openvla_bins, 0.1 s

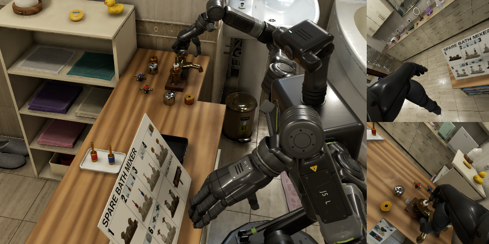R 14 -277 1701, -2 78 63, -100 -3 0, 33, tips 16 11 117, 16 73 108, 6 43 74, -10 40 66, -22 39 60. L 79 164 783, -2 77 64, 99 -9 14, 96, tips 15 12 123, 21 -106 124, 4 -106 125, -13 -107 122, -28 -104 102. Base. Camera 1838, 2 -77 -64

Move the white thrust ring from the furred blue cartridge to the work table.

126 115 141 128 128 128 63 128 130 128 128 128 128 128 128 128 128 128 128 128 128 128 128 128 128 128 128 128 255 128 128 128 128 128 128 128 128 128 128 128 128 128 128 128 128 128 128
